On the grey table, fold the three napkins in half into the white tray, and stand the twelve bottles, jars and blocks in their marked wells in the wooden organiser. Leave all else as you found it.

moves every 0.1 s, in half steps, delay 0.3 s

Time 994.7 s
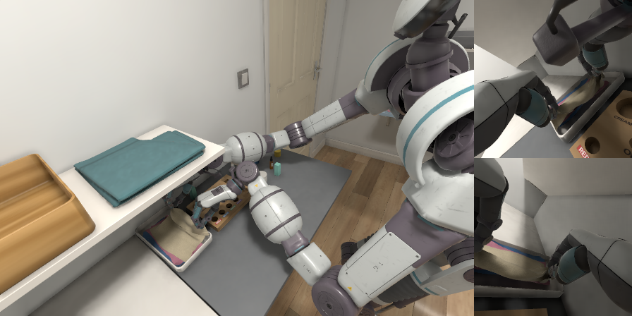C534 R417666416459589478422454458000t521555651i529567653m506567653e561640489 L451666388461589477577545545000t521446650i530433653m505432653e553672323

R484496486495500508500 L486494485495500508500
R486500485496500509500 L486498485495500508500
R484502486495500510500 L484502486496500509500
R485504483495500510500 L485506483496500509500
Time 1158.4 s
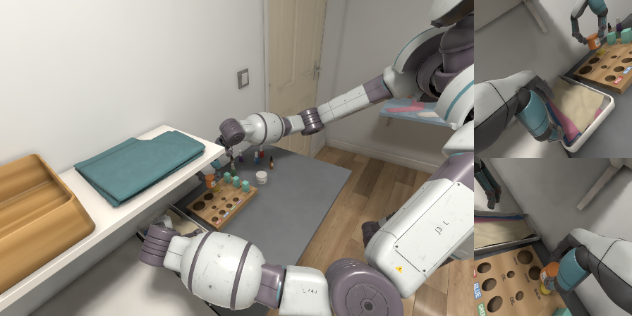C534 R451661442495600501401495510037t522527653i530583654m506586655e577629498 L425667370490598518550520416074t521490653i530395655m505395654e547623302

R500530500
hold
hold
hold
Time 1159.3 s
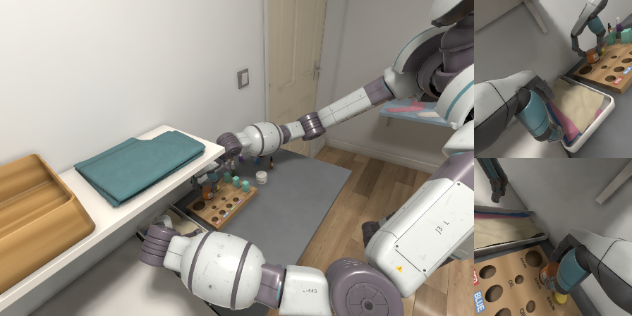C534 R448670439495600501401495510037t522527653i530583654m506586655e577632493 L425668370490598518550520416074t521490653i530395655m505395654e547624302

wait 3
R500502500
hold
R500504500
R500506500
R500508500
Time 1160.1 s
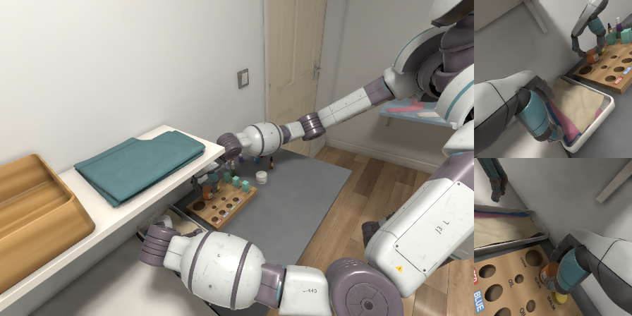C534 R448671439495600501401495510037t522527653i530583654m506586655e577632493 L425668370490598518550520416074t521490653i530395655m505395654e547624302

R500510500
R500510500
R502512499
R500510500
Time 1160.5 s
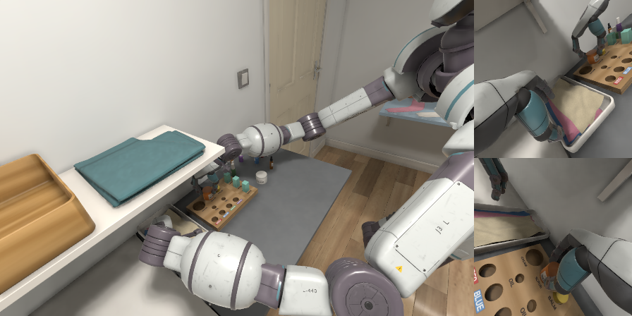C534 R448673439495600501401495510037t522527653i530583654m506586655e578633493 L425668370490598518550520416074t521490653i530395655m505395654e547624302

R500512500
R500508500
hold
hold
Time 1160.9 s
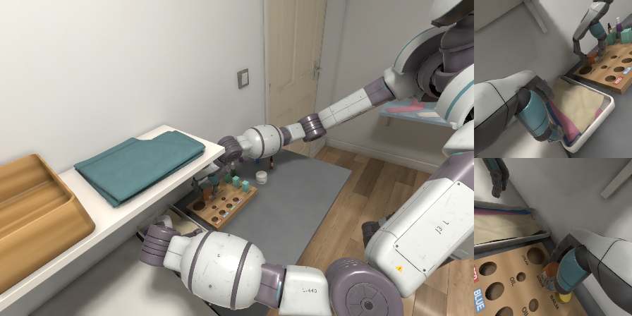C534 R448675439495600501401495510037t522527653i530583654m506586655e578634493 L425668370490598518550520416074t521490653i530395655m505395654e547624302

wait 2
R500500500t500508499i500496499m500497499
Rt500501500i500499500m500499500
Rt500499500i500501500m500501500
hold
Rt500499500i500501500m500501500
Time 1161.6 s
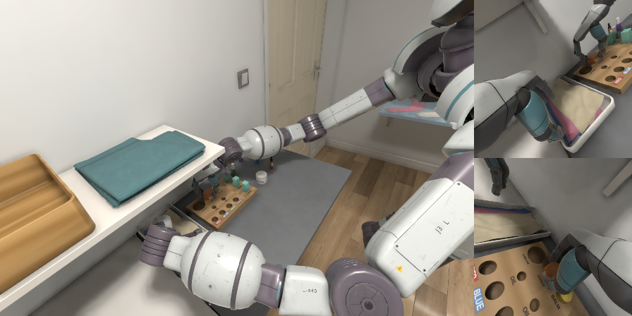C534 R448676439495600501401495510038t522526653i530583654m506586655e578634492 L425668370490598518550520416074t521490653i530395655m505395654e547624302

Ri500501500m500501500
Rt500496500i500506500m500506500
Rt500493500i500511500m500509500
Rt500494500
Rt500498500
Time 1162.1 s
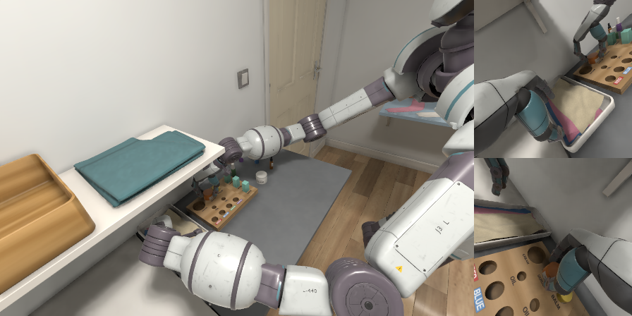C534 R448676439495600501401495510041t522524654i530585655m506588655e578634492 L425668370490598518550520416074t521490653i530395655m505395654e547624302

Ri500502500
Rt500501500
hold
hold
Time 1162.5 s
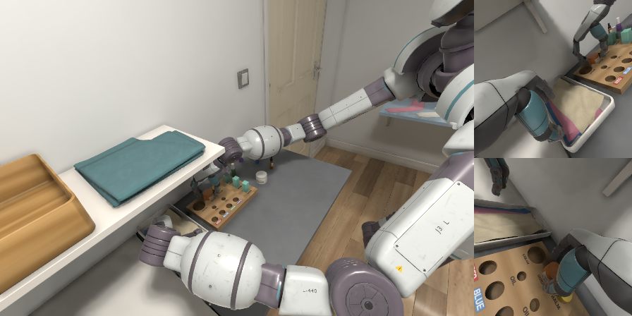C534 R448676439495600501401495510057t522519653i530596655m506597655e578634492 L425668370490598518550520416074t521490653i530395655m505395654e547624302

R500476500
R501454502i500501500e491482515
R511444507500498500500
R527454514t500499500i500501500m500501500
R555460527499498498500t500498500i500501500m500502500
R579468540499498498500t500499500m500501500
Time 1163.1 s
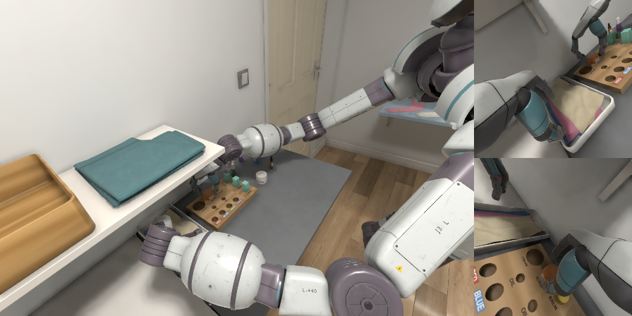C534 R448670440494600501401494510057t522519653i530596655m506597655e577631495 L425668370490598518550520416074t521490653i530395655m505395654e547624302

R591482545499496498500t500498500i500502500m500502500
R591486540t500499500e564514569
R590492536501498497500t500497500i500503500m500502500e564510566
R590494536501496497500t500499500i500501500
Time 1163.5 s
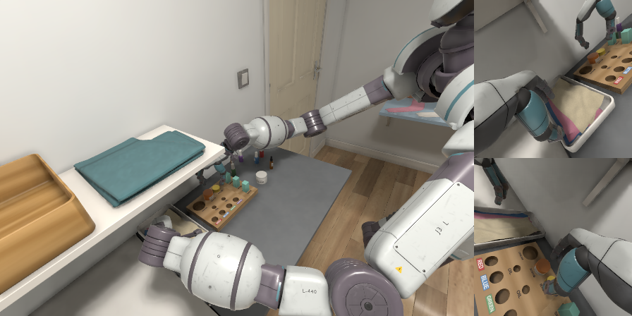C534 R461662446494600500400494508059t522518653i530597655m506598655e587635507 L425668370490598518550520416074t521490653i530395655m505395654e547624302

R591500538t500497500i500502500m500502500
R588502540499498498500t500499500
R587508542499498498500t500497500i500503500m500502500
R588514544t500499500i500501500
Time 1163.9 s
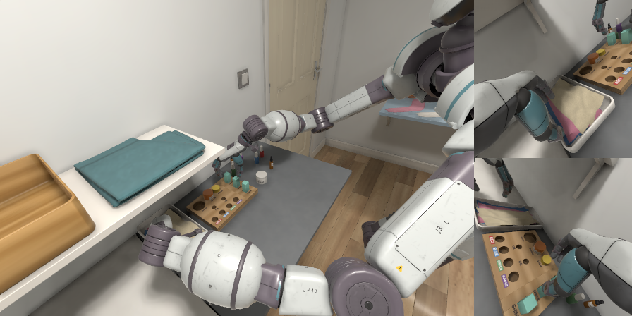C534 R480660454494600501400494505063t521516654i530600655m506600655e601637521 L425668370490598518550520416074t521490653i530395655m505395654e547624302

R587520542501498497500t500498500i500502500m500502500e582498557
R584524540499498498500e583494554
R573532535499498498500t500498500i500502500m500502500
R558536530499498498500
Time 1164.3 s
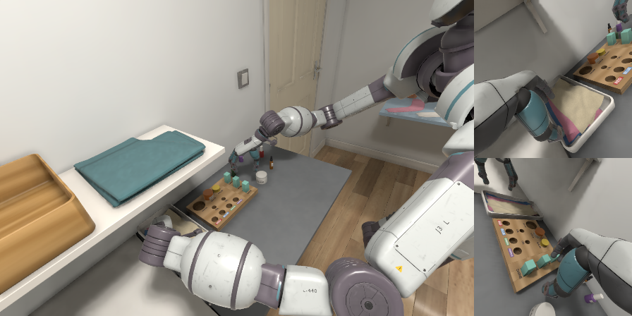C534 R499662463494600500400494504067t521514654i530602655m506602655e618638533 L425668370490598518550520416074t521490653i530395655m505395654e547624303

R534540517
R510538505
R499526498
hold
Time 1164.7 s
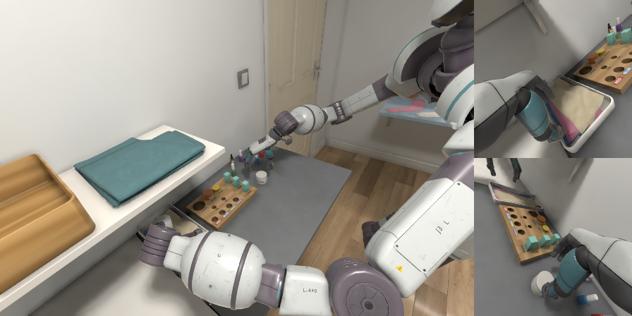C534 R513668470494600500400494503071t521512654i530604655m505604655e632638539 L425667370490598518550520416074t521490653i530395655m505395654e547624302

hold
hold
R500504500
R500510500t500501500i500499500m500499500
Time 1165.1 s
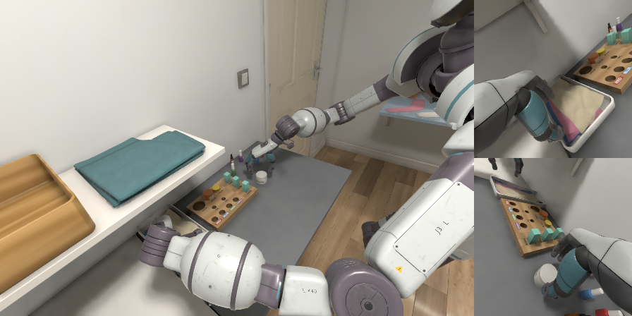C534 R513673470494600500400494503071t521512654i530604655m505604655e633639539 L425668370490598518550520416074t521490653i530395655m505395654e547624302

R501518497
R501520497t500502500i500498500m500498500
R501522497t500503500i500498500
R501522497t500501500
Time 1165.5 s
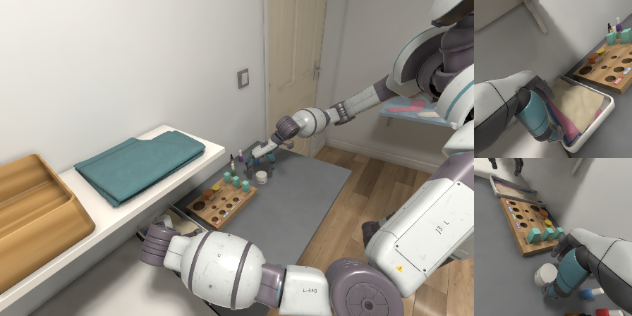C534 R513674470495600500400495503071t521513654i530604655m505604655e634639538 L425668370490598518550520416074t521490653i530395655m505395654e547624302

R501518497
R500512500
hold
hold
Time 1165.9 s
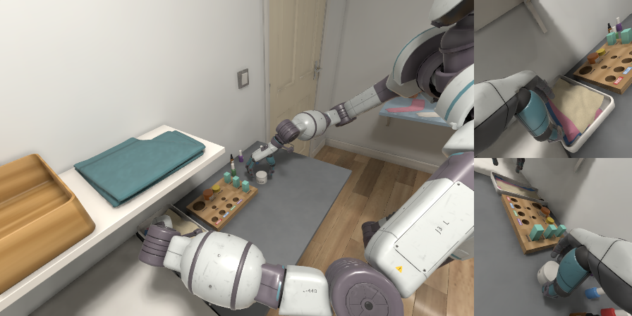C534 R513679469495600500400495503067t521514654i530602655m506602655e635641537 L425668370490598518550520416074t521490653i530395655m505395654e547624302

hold
Rt500502500i500496500m500496500
Rt500504500i500495500m500494500
Ri500495500
Rt500504500i500495500m500494500
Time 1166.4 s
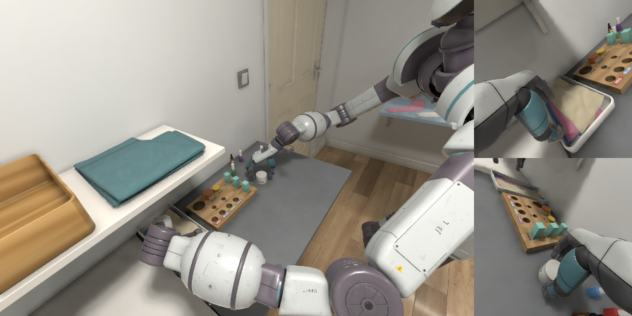C534 R513680469495600500400495503067t521514654i530601655m506602655e635641537 L425668370490598518550520416074t521490653i530395655m505395654e547624302

Rt500504500i500495500m500494500
Rt500504500i500495500m500494500
Rt500504500i500495500m500498500
Rt500499500i500495500
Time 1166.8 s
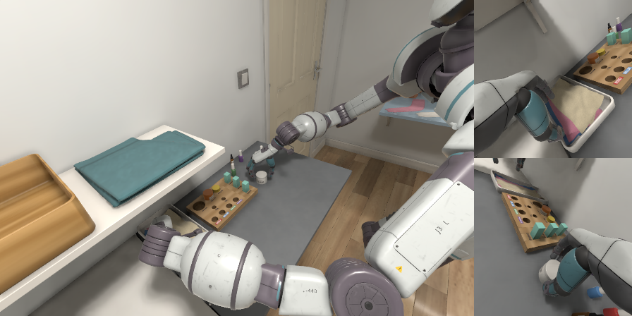C534 R513680469495600500400495503055t522519654i530595655m506594655e635641537 L425668370490598518550520416074t521490653i530395655m505395654e547624302

Rt500501499i500499500m500498499
Rt500507499i500497499m500496499
Rt501513499i500495499m500495499
Rt501516498i499492499m500495499
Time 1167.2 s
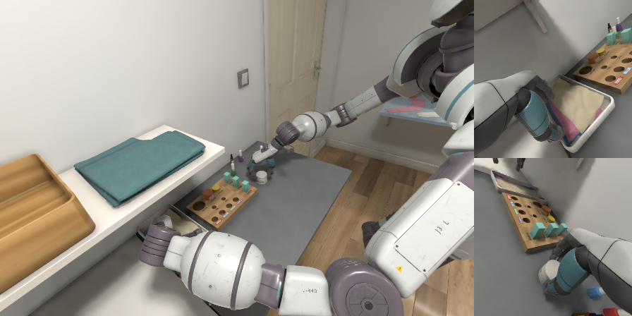C534 R513680469495600500400495503051t522519654i530590655m506592655e635641537 L425668370490598518550520416074t521490653i530395655m505395654e547624302

hold
Rt500515497i500490498m501493498
Ri500490498
Rt500515498
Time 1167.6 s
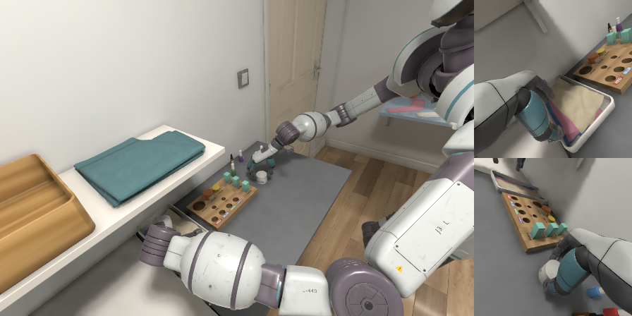C534 R513680469495600500400495503048t522522653i530590655m505591655e635641537 L425668370490598518550520416074t521490653i530395655m505395654e547624302

hold
R500488500
R500470500
R498450501e483480511
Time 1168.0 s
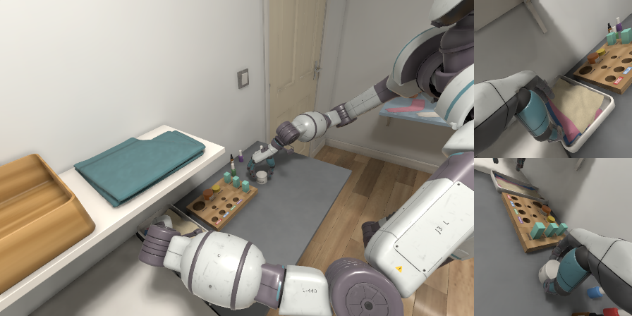C534 R513680469494600500400494503048t522522653i530589655m506591655e635641537 L425668370490598518550520416074t521490653i530395655m505395654e547624302

R500436500e478476514
R491430489
R474430476
R456438459
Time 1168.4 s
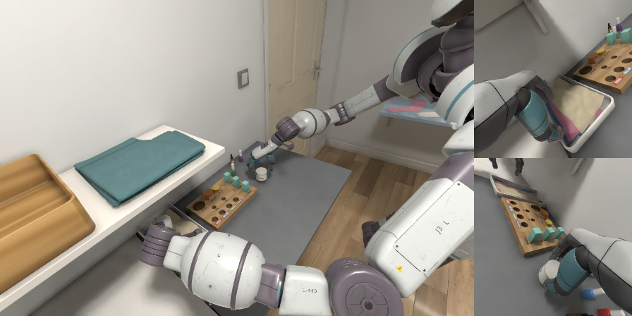C534 R513670469494600500400494503048t522522653i530589655m506591655e632638539 L425667370490598518550520416074t521490653i530395655m505395654e547623302

R442454449
R436474443
R432484443e419498449
R429490445
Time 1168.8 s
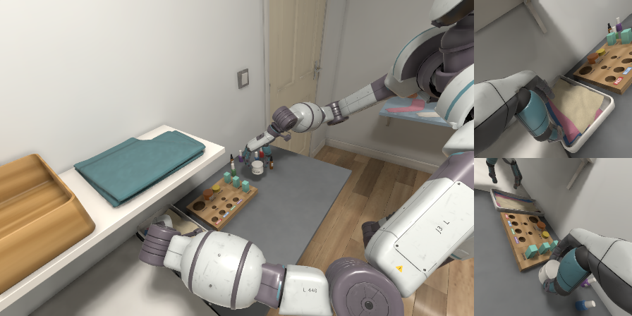C534 R505658462495600500400495503048t522522653i530589655m506591655e619637533 L425668370490598518550520416074t521490653i530395655m505395654e547624302

R426492449
R426500449
R426504452
R425510455
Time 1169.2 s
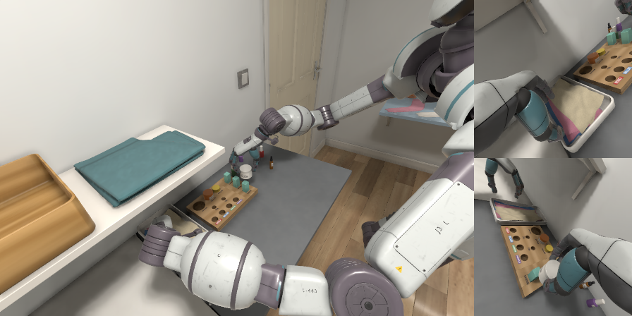C534 R490655450495600500400495503048t522522653i530589655m506591655e603637522 L425668370490598518550520416074t521490653i530395655m505395654e547624302

R423514456
R421516460e446486447
R420516462501500502500e446482447
R419514463e449480444
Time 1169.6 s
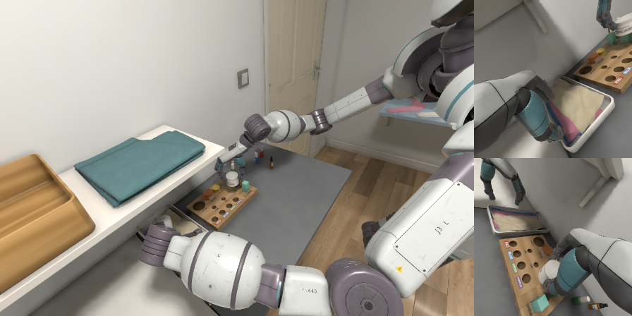C534 R474657440496600500400496503048t522522653i530589655m506591655e590636509 L425668370490598518550520416074t521490653i530395655m505395654e547624302

R419516463e450480439
R418516466e453476440
R418520471
R425526478
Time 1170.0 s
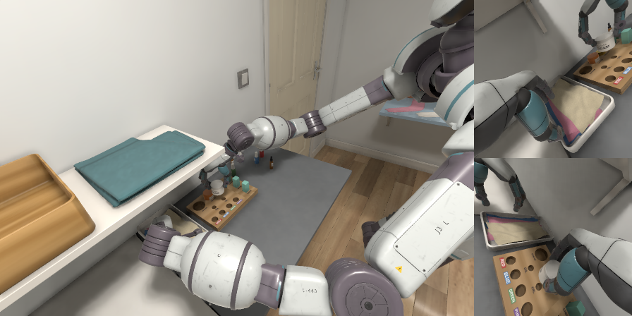C534 R457660432496600500400496503048t522522653i530589655m506591655e578631497 L425668370490598518550520416074t521490653i530395655m505395654e547624302

R436536483
R454540491
R477538498
R495528503
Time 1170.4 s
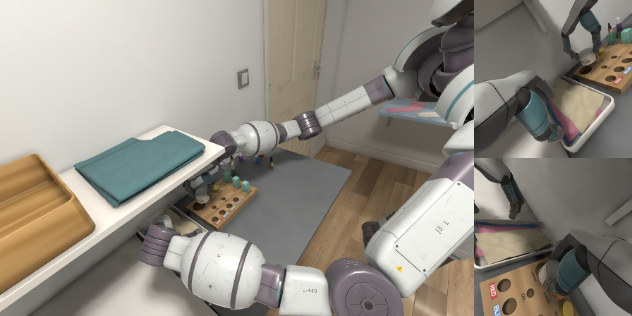C534 R442666426496600500400496503048t522522653i530589655m506591655e569626484 L425668370490598518550520416074t521490653i530395655m505395654e547624303

R502514503
hold
hold
hold
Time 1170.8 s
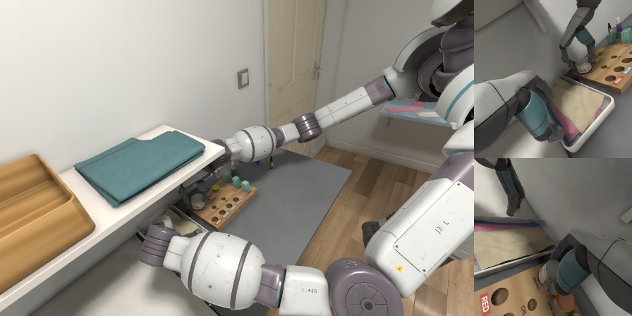C534 R439672426495600500400495503048t522522653i530589655m506591655e569627481 L425668370490598518550520416074t521490653i530395655m505395654e547624302

R500504500
R500504500
R500504500
hold
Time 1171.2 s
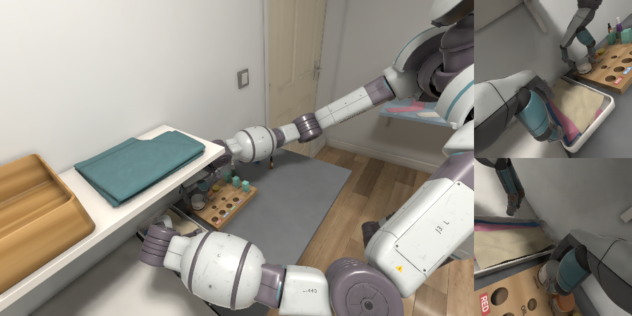C534 R439672426495600500400495503048t522522653i530589655m506591655e569627481 L425668370490598518550520416074t521490653i530395655m505395654e547624302

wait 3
R500500500
R500502500
Rt502516498
R500504500
R500506500
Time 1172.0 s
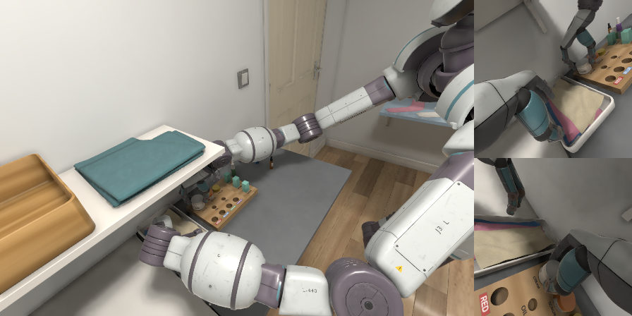C534 R439673426495600500400495503048t522522653i530589655m506591655e569627481 L425668370490598518550520416074t521490653i530395655m505395654e547624303

R500508500
R500508500
R500510500
R500512500
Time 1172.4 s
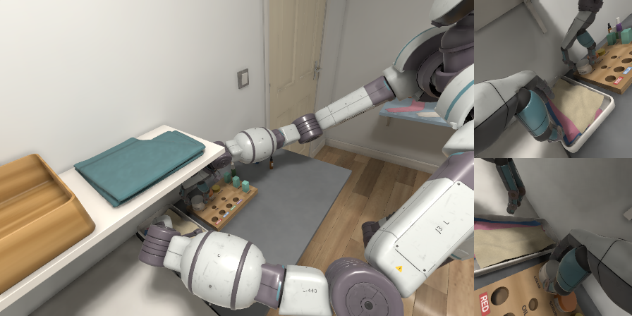C534 R439674426495600500400495503047t523522654i530589655m506591655e569628480 L425668370490598518550520416074t521490653i530395655m505395654e547624303

R500510500
R500510500
R500508500
hold
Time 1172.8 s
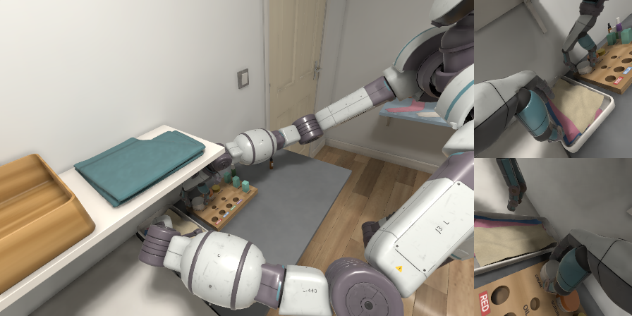C534 R439676426495600500400495503047t523522654i530589655m506591655e569628480 L425668370490598518550520416074t521490653i530395655m505395654e547624303

hold
Rt500512498i500493498m500495499
Rt500504500i500498500m500498500
Rt500499500i500501500m500501500
hold
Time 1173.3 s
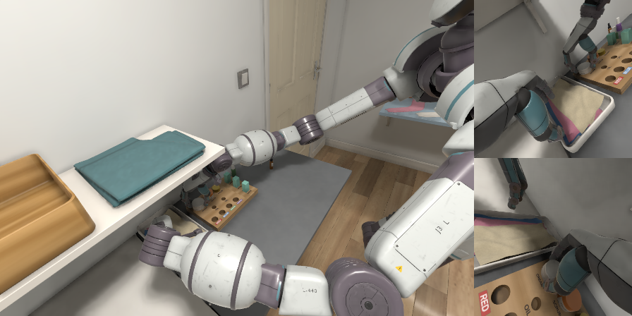C534 R439677426495600500400495503047t523522654i530589655m506591655e570629479 L425668370490598518550520416074t521490653i530395655m505395654e547624303

Ri500501500m500501500
Rt500499500i500501500m500501500
Rt500497500i500503500m500503500
Rt500494500i500509500m500507500
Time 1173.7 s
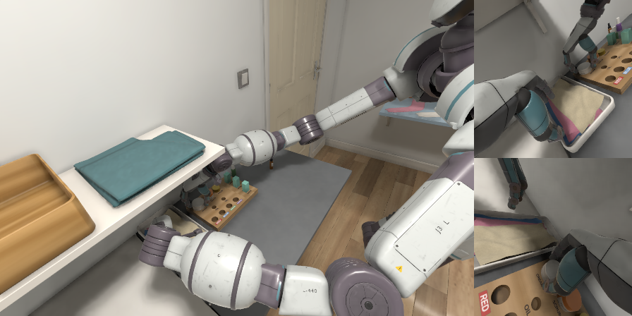C534 R439677426495600500400495503051t522520654i530591655m506592655e570629479 L425668370490598518550520416074t521490653i530395655m505395654e547624303

Rt499494500i499510500m500508500
Rt499497500i499507500
hold
hold
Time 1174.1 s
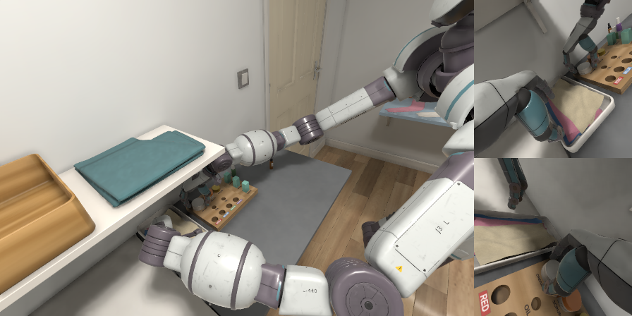C534 R439677426495600500400495503063t522515654i530599655m505599655e570629479 L425668370490598518550520416074t521490653i530395655m505395654e547624303

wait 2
R500476500
R501456502t500502500i500499500m500499500e494484518
R506446510501494502500
R519454526503486501500t500503500i500498500m500498500
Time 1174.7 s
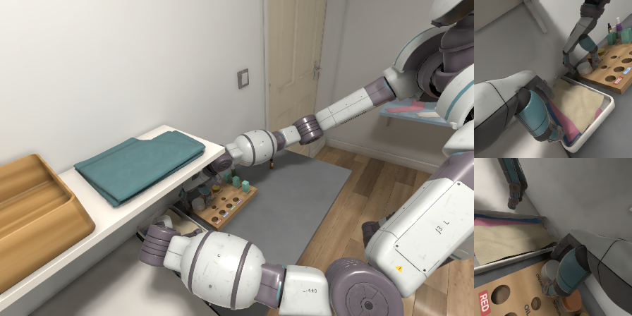C534 R439676426495600500400495503067t522514654i530601655m505601655e570628480 L425668370490598518550520416074t521490653i530395655m505395654e547624303

R535462553504480502500i500499500
R549468580504476502500t500506499i500496500m500497499
R556476590506472501500t499502500i500497500
R551478586506468501500t500502500e548492600
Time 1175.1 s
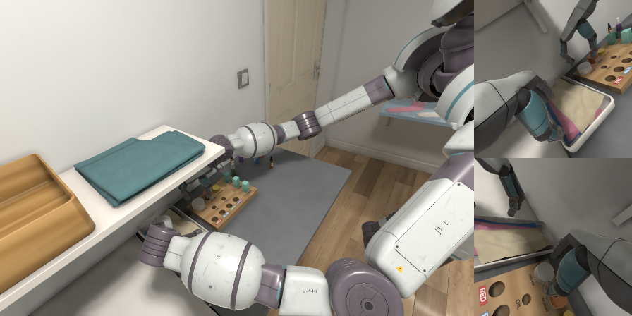C534 R442665431493600502400493494063t522517654i530600655m505600655e571626490 L425668370490598518550521416074t521490653i530395655m505395654e547624302

R547480584506468501500t500506500i500496500m500497500e547484595
R547484584506468501500t500502500i500497500e550484589
R547484584504468502500i500499500m500500501e552482583
R548488585504470502500t500504499i500496499m500498500
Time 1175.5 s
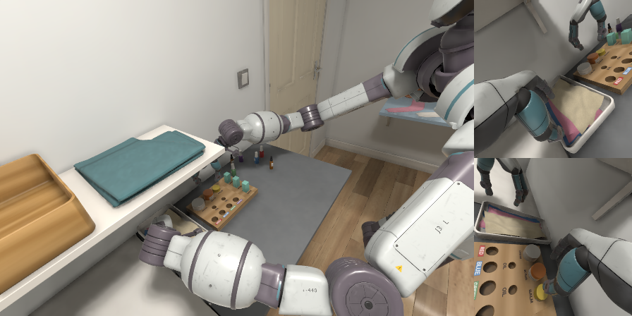C534 R453661450490599505404492473055t522521653i530596655m506597654e582626511 L425668370490598518550520416074t521490653i530395655m505395654e547624302

R547492588506470501500t500501500i500498500m500499500
R548498585506470501500t500503500i500495500m500495500
R546500587506470501500t500502500m500495500
R545502588506470501500t500504500i500496500m500495500
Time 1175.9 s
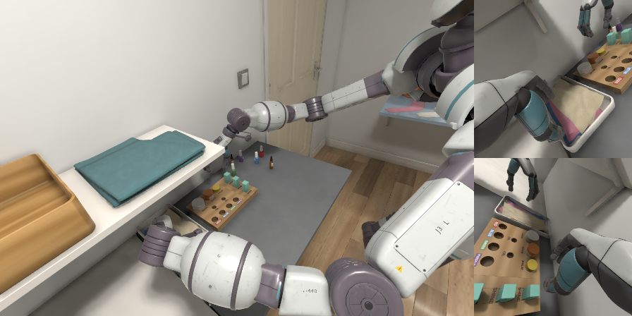C534 R463658468486599507413491452049t522525653i529592654m506595654e593622527 L425668370490598518550520416074t521490653i530395655m505395654e547624302

R543502589504470502500t499500500i500499500m500499500
R544504590504470502500t500504499i500497499m500499499
R544504590507470503500t500501500i500497500m500497500
R546502589507470503500t500504500i500496500m500495500e545476543
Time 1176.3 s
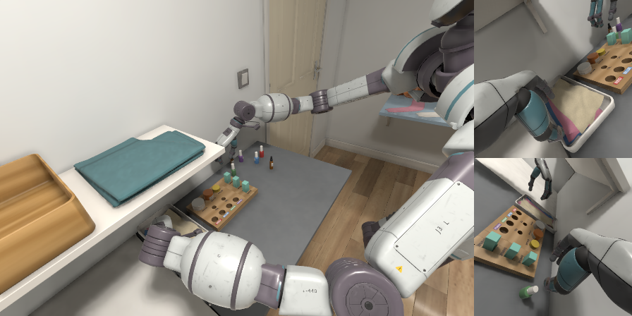C534 R472658485482598508426492433042t522527653i529588655m506589654e604619540 L425668370490598518550520416074t521490653i530395655m505395654e547624302

R547504591506474501500e549476541
R548510593503480501500t500501500i501500500m501500500e550482535
R542518580502486499500t500505499i500497499m500499499
R531526558502490499500t500501500i500499500m500499500
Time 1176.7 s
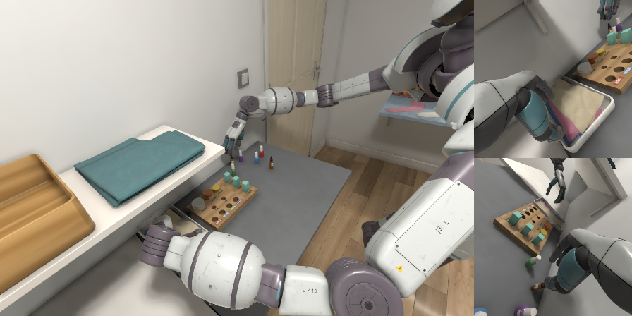C534 R482658504477597509442494419034t522530653i529584654m506585654e615614549 L425668370490598518550520416074t521490653i530395655m505395654e547624302

R516532530t500502500i500499500
R506536510t500506499i500496500m500498500
R500524500t500499500i500501500m500501500
Rt500503500i500498500m500498500
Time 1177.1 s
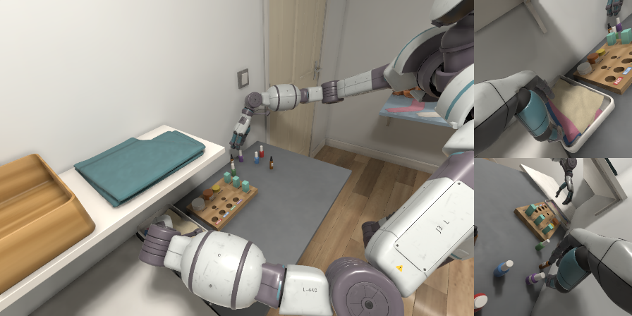C534 R488663517476597508448494415031t522532653i530583654m506584654e622614553 L425667370490598518550520416074t521490653i530395655m505395654e547624303

Rt499497501i500503501m500500501
hold
R500502500i500501500
R500506500t500499500
